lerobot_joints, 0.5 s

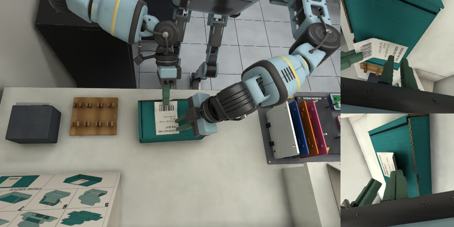R joints 130 47 -98 128 47 -73 -11, 555 -153 97, 70 12 -70, -69 -13 -71, 0. L joints 130 2 -92 57 110 -64 -24, 633 -102 112, 10 -50 -86, 97 24 -3, 14. Torso joints 309. Base. Camera 815 -180 724, -33 7 -94, -9 99 10
{"right_j1.pos": 130.3, "right_j2.pos": 46.8, "right_j3.pos": -97.7, "right_j4.pos": 127.7, "right_j5.pos": 47.4, "right_j6.pos": -73.0, "right_j7.pos": -11.0, "right_grip.pos": 0, "left_j1.pos": 129.9, "left_j2.pos": 2.4, "left_j3.pos": -92.5, "left_j4.pos": 57.5, "left_j5.pos": 109.7, "left_j6.pos": -63.9, "left_j7.pos": -23.6, "left_grip.pos": 13, "t1.pos": 309.4, "forward.pos": 0.0, "left.pos": 0.0, "turn_left.pos": 0.0}

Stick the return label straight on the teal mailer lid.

{"right_j1.pos": 130.1, "right_j2.pos": 46.9, "right_j3.pos": -97.9, "right_j4.pos": 127.7, "right_j5.pos": 47.1, "right_j6.pos": -72.9, "right_j7.pos": -10.9, "right_grip.pos": 0, "left_j1.pos": 123.9, "left_j2.pos": -0.4, "left_j3.pos": -91.0, "left_j4.pos": 54.2, "left_j5.pos": 109.4, "left_j6.pos": -55.6, "left_j7.pos": -31.0, "left_grip.pos": 13, "t1.pos": 307.8, "forward.pos": 0.1, "left.pos": -0.1, "turn_left.pos": 0.0}
